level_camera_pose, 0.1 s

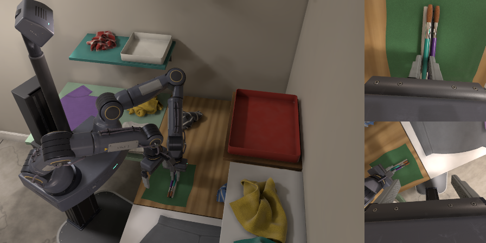R -126 1091 817, 0 100 0, -55 0 -83, 110. L -62 1377 1009, -3 99 -14, -98 0 22, 16. Base. Camera 2154, -1 70 72, 100 2 0
R469773454500600500445500417110 L485844502497599486402500522016 B500500500

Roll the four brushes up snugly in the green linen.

R468773454 L485843502
